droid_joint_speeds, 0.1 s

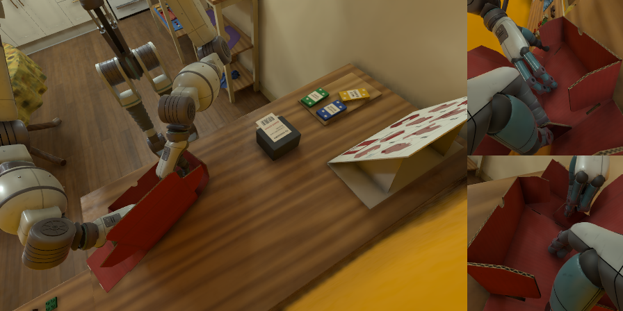R joints 36 31 -28 81 75 -84 -81, 629 -212 14, 5 1 -100, -12 99 1, 119, tips 21 -22 147, 30 137 148, 7 138 147. L joints 24 17 -35 108 25 -67 -33, 591 -22 58, 33 12 -94, -39 92 -2, 0, tips 20 -48 152, 25 -66 155, 9 -54 84. Torso joints 560. Base. Camera 952 35 688, -49 18 -85, 50 86 -11

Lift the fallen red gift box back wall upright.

[0.00, 0.00, 0.00, -0.01, 0.00, 0.00, 0.00, 0.00, 0.000, 0.000, 0.000, 0.000, 0.000, 0.000, 0.000, 0.000, 0.000, -0.04, -0.01, -0.04, -0.04, -0.10, 0.06, 0.00, 1.00, 0.000, 0.000, 0.000, 0.000, 0.000, 0.000, 0.000, 0.000, -0.020, 0.000, 0.000, 0.000, 0.00]
